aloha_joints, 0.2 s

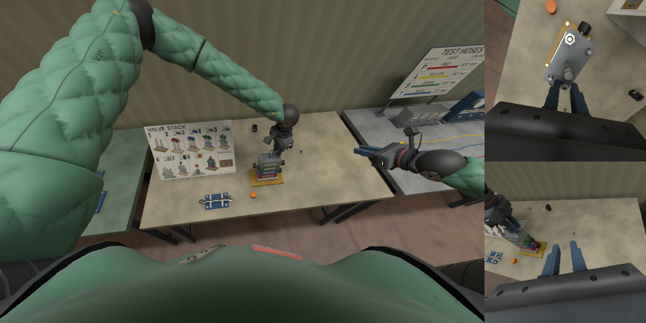R joints 84 105 -109 138 53 -18 -158, 528 -451 320, 72 39 -57, 48 -88 0, 20. L joints 100 6 -122 106 -88 58 -148, 603 -160 207, 0 0 -100, 91 43 0, 20. Torso joints 859. Base. Head 1 55. Camera 133 -7 806, 57 1 -82, 2 -100 0
[1.749, 0.110, -2.126, 1.854, -1.542, 1.004, -2.587, 0.18, 1.464, 1.826, -1.904, 2.406, 0.918, -0.321, -2.753, 0.18, 0.859, 0.000, 0.000, 0.000, 0.016, 0.962]

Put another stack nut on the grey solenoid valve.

[1.755, 0.113, -2.121, 1.858, -1.535, 1.009, -2.590, 0.18, 1.497, 1.804, -1.940, 2.402, 0.849, -0.356, -2.671, 0.27, 0.859, 0.000, 0.000, 0.000, 0.015, 0.962]
